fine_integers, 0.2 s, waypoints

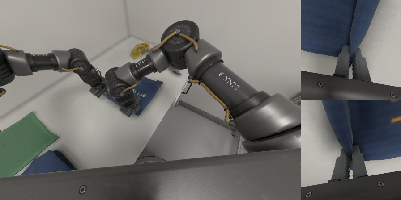R 439 58 786, 12 -9 -99, 78 -60 15, 7. L 574 231 787, 13 -9 -99, -79 60 -16, 8. Base. Head -5 55. Camera 122 -6 1352, 57 -5 -82, -9 -100 0
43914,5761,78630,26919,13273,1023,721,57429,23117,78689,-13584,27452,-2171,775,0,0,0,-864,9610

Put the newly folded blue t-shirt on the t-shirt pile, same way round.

44001,5574,80539,26808,13224,1068,407,57531,23076,80596,-13579,27431,-2258,493,-3,0,3,-836,9601
